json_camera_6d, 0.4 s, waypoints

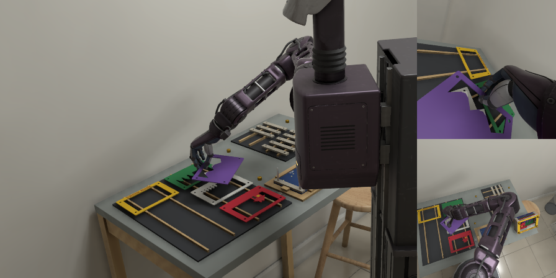R -20 80 1602, 2 93 36, -97 -7 25, 6, tips 12 29 104, 17 48 105, 3 48 105, -11 46 102, -23 44 91. Base. Camera 834, -11 -90 -42
{"arm": {"position": [-0.020, 0.080, 1.602], "rotation": [-0.261, 0.357, -0.897, -0.965, -0.073, 0.252], "gripper": 0.006, "thumb": [0.012, 0.029, 0.104], "index": [0.017, 0.048, 0.105], "middle": [0.003, 0.048, 0.105], "ring": [-0.011, 0.046, 0.102], "little": [-0.023, 0.044, 0.091]}, "base": [0.000, 0.000, 0.000]}

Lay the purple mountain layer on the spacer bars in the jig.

{"arm": {"position": [-0.019, 0.080, 1.602], "rotation": [-0.261, 0.357, -0.897, -0.965, -0.075, 0.251], "gripper": 0.000, "thumb": [0.011, 0.044, 0.100], "index": [0.017, 0.039, 0.102], "middle": [0.003, 0.044, 0.104], "ring": [-0.010, 0.044, 0.101], "little": [-0.023, 0.045, 0.092]}, "base": [-0.024, 0.016, -0.144]}
